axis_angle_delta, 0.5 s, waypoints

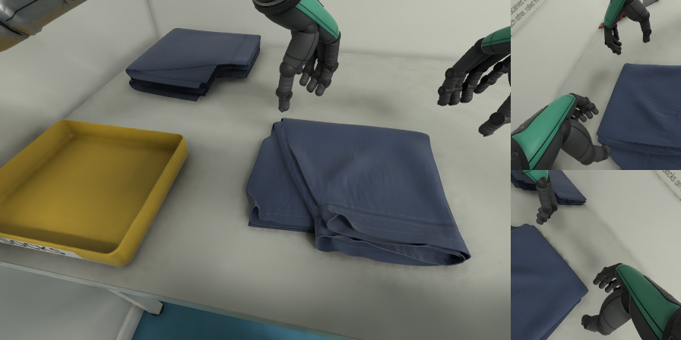R 539 -299 883, -5 -1 -100, 99 10 -5, 60, tips 15 10 124, 21 84 125, 4 84 125, -13 83 122, -27 86 110. L 577 -70 886, -2 4 -100, -67 74 5, 60, tips 15 -9 124, 21 -85 125, 4 -84 125, -13 -85 122, -27 -86 109. Base. Head 0 26. Camera 262 0 1072, 66 0 -75, 0 -100 0

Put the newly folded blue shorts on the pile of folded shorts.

right position: 3.9 5.0 -3.2; rotation: -0.05 0.99 -0.10 4.1; gripper: 6.6; thumb: 0.0 -0.4 0.0; index: 0.0 0.3 0.0; middle: 0.0 0.3 0.0; ring: 0.0 0.5 0.0; little: 0.0 0.4 -0.1
left position: 3.0 -2.6 -3.1; rotation: 0.58 0.59 0.57 5.2; gripper: 6.6; thumb: 0.0 0.3 0.0; index: 0.0 -0.3 0.0; middle: 0.0 -0.3 0.0; ring: 0.0 -0.3 0.0; little: 0.0 -0.2 0.0
base: 0.0 0.0 0.0
